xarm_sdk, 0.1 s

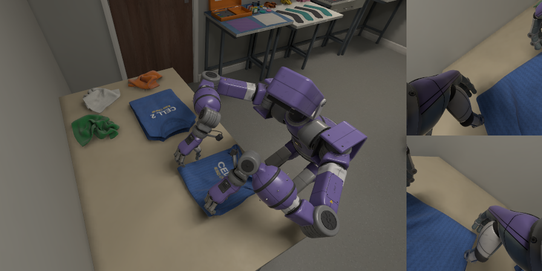R 594 -107 885, -4 0 -100, 100 0 -4, 52, tips 15 13 124, 21 80 125, 4 81 126, -13 81 122. L 586 113 885, -3 0 -100, -100 -2 3, 52, tips 15 -13 124, 21 -80 125, 4 -80 126, -12 -81 122. Base. Camera 851 451 1697, -34 -59 -73, -88 48 2
right.set_servo_cartesian([594.1, -107.0, 885.0, -177.9, -0.2, 90.1])
right.set_gripper_position(461)
right.move_thumb(15.0, 13.4, 124.2)
right.move_index(21.1, 80.3, 125.4)
right.move_middle(3.9, 80.6, 125.5)
right.move_ring(-12.6, 81.0, 121.5)
left.set_servo_cartesian([586.4, 113.1, 885.2, 178.2, -0.1, -88.8])
left.set_gripper_position(461)
left.move_thumb(14.6, -13.3, 124.3)
left.move_index(21.2, -80.3, 125.4)
left.move_middle(3.7, -80.4, 125.6)
left.move_ring(-12.4, -80.9, 121.7)
base.move(0.0, 0.0, 0.0)

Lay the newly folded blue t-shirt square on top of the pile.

right.set_servo_cartesian([615.9, -105.7, 874.2, -176.0, -0.2, 90.1])
right.set_gripper_position(473)
right.move_thumb(15.1, 12.9, 124.2)
right.move_index(21.1, 81.1, 125.4)
right.move_middle(3.9, 81.2, 125.5)
right.move_ring(-12.6, 81.8, 121.5)
left.set_servo_cartesian([601.9, 107.9, 874.7, 176.2, 0.0, -88.3])
left.set_gripper_position(476)
left.move_thumb(14.6, -12.4, 124.3)
left.move_index(21.1, -80.7, 125.4)
left.move_middle(3.7, -81.4, 125.6)
left.move_ring(-12.4, -81.4, 121.7)
base.move(-0.1, 0.0, 0.0)
